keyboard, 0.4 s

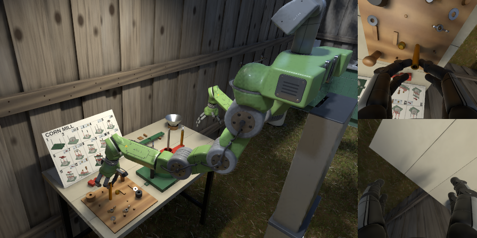R 263 802 1497, -1 99 14, -100 0 -8, 126, tips 18 -77 145, 18 77 145, -18 78 145, -18 -77 145. L -282 837 906, -23 97 11, -43 0 -90, 9, tips 18 8 146, 18 -17 144, -18 -26 147, -18 26 146. Base. Camera 932, 3 46 89, 100 -7 0

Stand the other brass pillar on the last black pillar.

L> r26 x9
